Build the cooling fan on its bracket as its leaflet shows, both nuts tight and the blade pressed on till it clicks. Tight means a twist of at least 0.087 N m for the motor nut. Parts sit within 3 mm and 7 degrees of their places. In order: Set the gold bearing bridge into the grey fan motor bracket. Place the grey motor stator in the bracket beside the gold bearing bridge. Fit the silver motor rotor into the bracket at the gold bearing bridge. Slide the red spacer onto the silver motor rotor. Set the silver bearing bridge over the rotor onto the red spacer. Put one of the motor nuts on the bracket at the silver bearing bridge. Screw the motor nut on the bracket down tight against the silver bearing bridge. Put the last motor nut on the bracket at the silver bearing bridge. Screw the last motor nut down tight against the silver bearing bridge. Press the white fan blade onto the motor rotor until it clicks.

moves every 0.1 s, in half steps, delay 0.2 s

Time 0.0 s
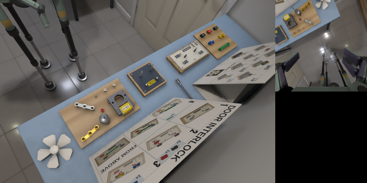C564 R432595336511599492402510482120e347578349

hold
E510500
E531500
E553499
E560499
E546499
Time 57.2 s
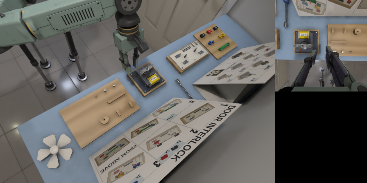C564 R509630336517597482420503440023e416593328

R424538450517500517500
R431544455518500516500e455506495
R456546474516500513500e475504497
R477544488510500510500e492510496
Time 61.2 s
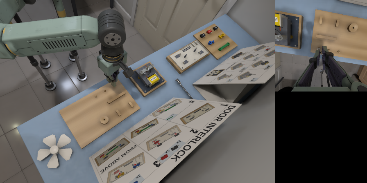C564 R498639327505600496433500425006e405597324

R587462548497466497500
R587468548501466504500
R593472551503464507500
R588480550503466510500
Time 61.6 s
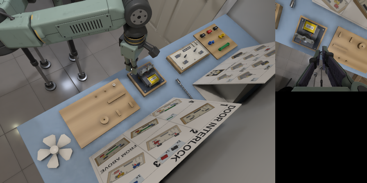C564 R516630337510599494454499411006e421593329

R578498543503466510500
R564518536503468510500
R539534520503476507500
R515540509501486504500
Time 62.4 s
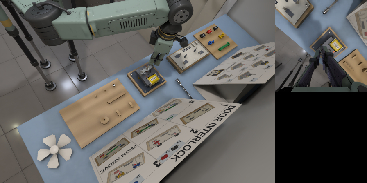C564 R537635349500600499487499401006e449595343

hold
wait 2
R500508500
R500514500
R499514498
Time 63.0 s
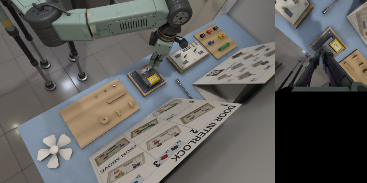C564 R537636349500600500486500401006e449596343

R499510498
R500510500
R500510500
hold
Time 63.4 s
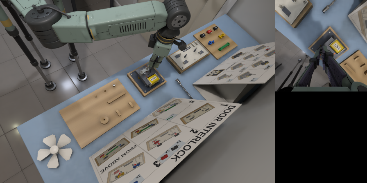C564 R537638349500600500486500401006e449597342

hold
R500502500500540500500
R500502500500582500500e500502500
R500502500500600500500
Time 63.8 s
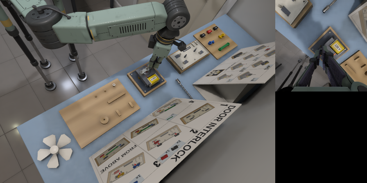C564 R537639349500600500484500401006e449597342

R500502500500602500500
R500502500500602500500
R500502500500602500500
R499502498500600500500
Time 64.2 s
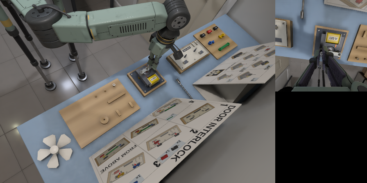C564 R537639349500600500423500436006e449597342

R499502498500600500500
R499502498500602500500
R499502498500602500500
R499502498500600500500
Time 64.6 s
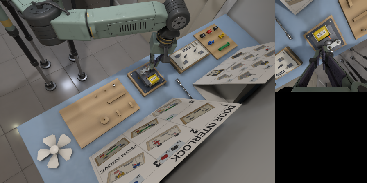C564 R537639349500600500400500504006e448595342

R499502498500600500500
R499502498500600500500
R497502500500594500500
R497502500500562500500
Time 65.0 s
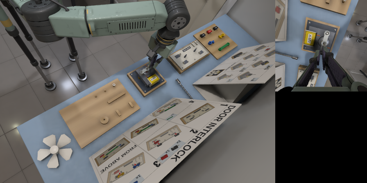C564 R537639348500600500428500569006e448592343

R500502500500524500500
hold
hold
R500502500500500500510
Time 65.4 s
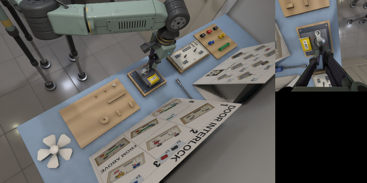C564 R537639348500600500457500591006e447590343

R500502500500500500506
hold
R500500500
R500498500
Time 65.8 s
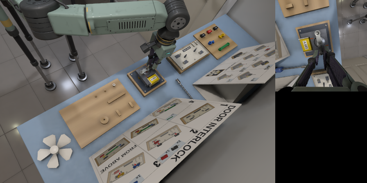C564 R537639348500600500458500591012e447590343

R500492500
R500484500500492500500
R501488502500454500500
R503494503500414500500
R504500502501394502500
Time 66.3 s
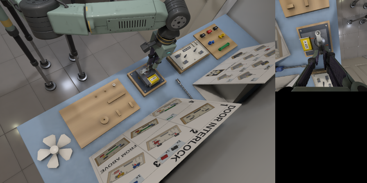C564 R537638348500600500456500590012e447590344

R504500502501388502500
R503502503500388500500
R500500503500388500500
R498500501500388500500
